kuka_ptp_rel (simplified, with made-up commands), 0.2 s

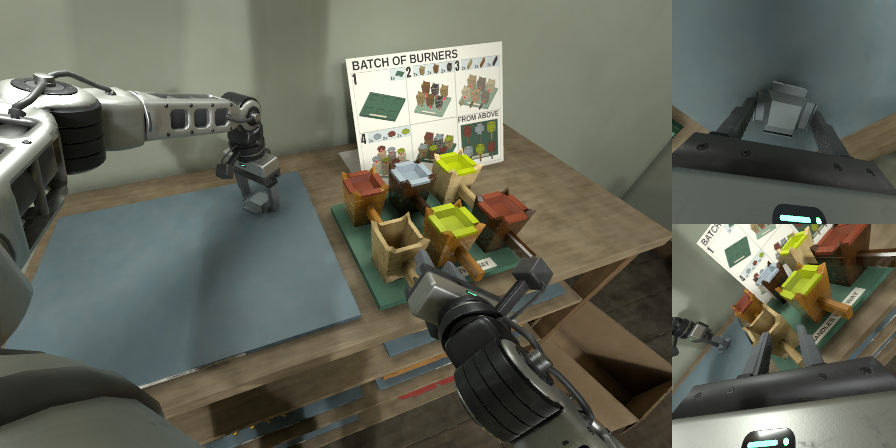R joints 26 22 -65 124 -16 -68 77, 427 29 976, 83 39 -39, 23 -89 -38, 36. L joints 81 51 -104 56 -83 70 -1, 524 436 875, 0 0 -100, 11 99 0, 77. Torso joints 462. Base. Head 26 45. Camera 113 36 1338, 63 32 -71, 45 -90 0

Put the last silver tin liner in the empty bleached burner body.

R: PTP_REL {A1 -7.53, A2 -6.29, A3 4.03, A4 -0.08, A5 -12.23, A6 -2.01, A7 15.21}
L: PTP_REL {A1 0.15, A2 0.05, A3 0.00, A4 0.12, A5 -0.03, A6 0.15, A7 0.07}
L: GRIP(72.9)
SET_torso({t1 -1.2})
